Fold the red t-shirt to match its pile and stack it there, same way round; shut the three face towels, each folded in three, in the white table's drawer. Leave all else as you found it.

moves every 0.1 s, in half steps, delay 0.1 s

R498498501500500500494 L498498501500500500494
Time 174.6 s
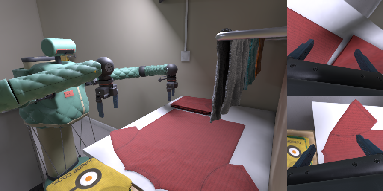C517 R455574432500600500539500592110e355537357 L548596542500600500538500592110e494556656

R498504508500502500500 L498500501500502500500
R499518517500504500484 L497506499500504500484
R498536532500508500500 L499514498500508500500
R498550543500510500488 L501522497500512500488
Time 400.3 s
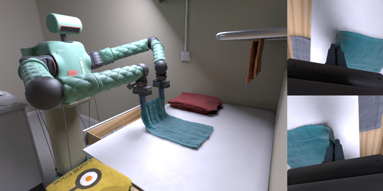C517 R495587479500600500423500563003e412533384 L527587518500600500577500437003e518490637

hold
hold
R503504493503500505500 L501504495505500504500
R508512486508500509500 L509512488508500509500
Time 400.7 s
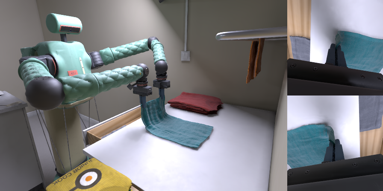C517 R496587479500600500423500563003e412533384 L528587518500600500577500437003e518490637

R516520476514500515500 L517520478514500515500
R522524470517500520500 L523522472517500520500e521516419
R525522468518500522500 L526520470517500520500
R528518469519500519500 L530516468517500520500
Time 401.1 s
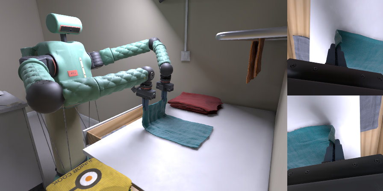C517 R499591475490599508423487563003e412537385 L531591514490599508577513437003e521492627

R531514470519502519500 L529514471519500519500
R529514471517500520500 L528514469519502519500
R527518472515500517500 L526518470516502518500
R527522472514500515500 L526522470515500517500e510540412
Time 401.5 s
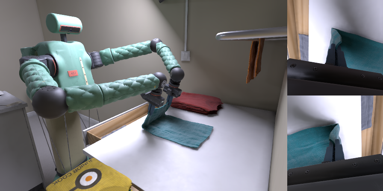C517 R506595469475595521427468560003e414542387 L538595508475595520573532440003e524496612

R526528470514500515500 L526526473513500513500e508542416
R526530473511500514500 L526528473513500513500e505546415
R525532476511500514500 L525532476513500513500e503550412
R525534476513500513500 L525534476513500513500e500556411
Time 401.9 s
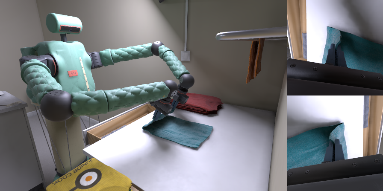C517 R512601463464589529431454556003e418547391 L544601502464589529568546443003e526503598

R523534477513500513500 L524534478513500513500e497558413
R523534479511500514500 L522536478511500514500
R521536480510500513500 L523534479512500512500
R519536481510500513500e540524546 L521536480512500512500
